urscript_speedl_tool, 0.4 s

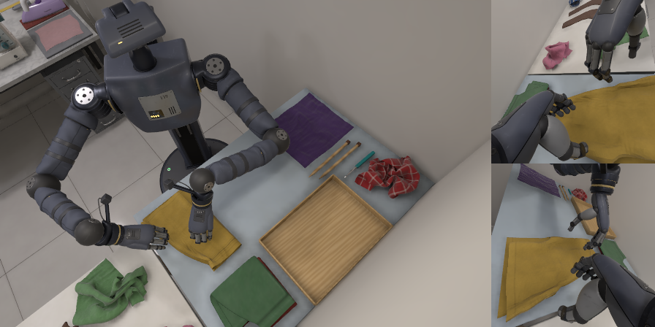R -389 949 251, 0 100 9, 100 0 4, 65, tips 15 7 124, 21 87 125, 4 87 125, -12 87 121, -28 89 109. L -230 948 286, -8 98 17, 16 -16 97, 65, tips 15 -7 124, 21 -87 126, 4 -87 125, -13 -87 122, -28 -89 109. Base. Camera 1835, -7 88 48, 100 8 0

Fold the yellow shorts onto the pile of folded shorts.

speedl(in_tool([0.014, 0.040, 0.018, -0.09, 0.08, 0.56]), a=5) # right
rq_move(83) # right
set_thumb([0.000, 0.000, 0.000]) # right
set_index([0.000, 0.000, 0.000]) # right
set_middle([0.000, 0.000, 0.000]) # right
set_ring([0.000, 0.000, 0.000]) # right
set_little([0.000, 0.000, 0.000]) # right
speedl(in_tool([0.042, 0.056, 0.029, 0.26, 0.12, -0.49]), a=5) # left
rq_move(84) # left
set_thumb([0.000, 0.000, 0.000]) # left
set_index([0.000, 0.000, 0.000]) # left
set_middle([0.000, 0.000, 0.000]) # left
set_ring([0.000, 0.000, 0.000]) # left
set_little([0.000, 0.000, 0.000]) # left
set_base([0.000, 0.000, 0.000])
